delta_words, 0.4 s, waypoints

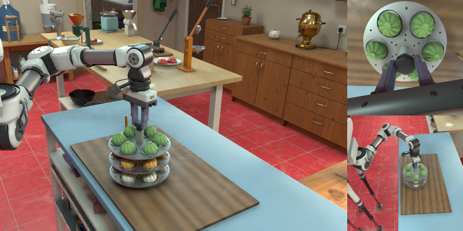R -94 493 1055, 0 100 0, -74 0 67, 34. Base. Camera 706, 1 40 92, 100 -4 0

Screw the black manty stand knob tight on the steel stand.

R right 0 cw 44 tipright 1 open 11 B500500500
